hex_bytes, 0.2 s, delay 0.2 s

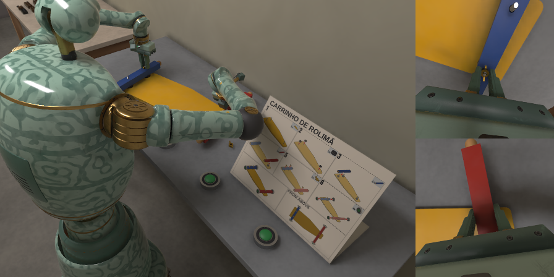R 105 801 1065, 27 89 37, 81 0 -59, 37. L -292 777 1373, 0 100 0, -88 0 47, 16. Base. Camera 1648, 0 67 74, 100 -1 0

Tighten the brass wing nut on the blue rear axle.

800800800800800800FF88048097FD8008008008F4800800800
